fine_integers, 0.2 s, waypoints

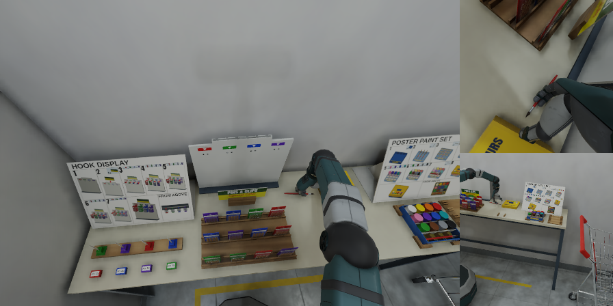R 369 603 36, 61 -7 -79, -78 16 -61, 60, tips 15 9 124, 21 85 125, 4 84 126. Base. Head 83 52. Camera -51 248 825, 8 62 -78, 99 -12 0
36915,60326,3648,-16746,20035,-6421,5999,1487,933,12449,2081,8460,12548,389,8404,12563,0,0,0,14484,8991

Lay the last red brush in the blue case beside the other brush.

37805,60245,3536,-16744,20039,-6387,6055,1500,966,12447,1988,8367,12448,395,8468,12534,-14,0,2,14477,8990
